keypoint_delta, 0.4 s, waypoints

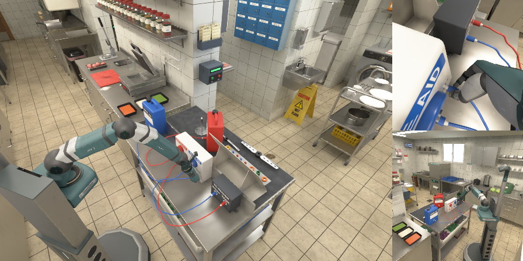R 1 1070 846, 7 77 64, 45 55 -70, 2, tips 15 34 125, 16 58 125, 6 45 63. Base. Camera 1138, 0 64 77, 100 -1 0

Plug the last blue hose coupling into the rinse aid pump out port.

R504499503502503496498498503t506522492i504480492m500500501 B500500500
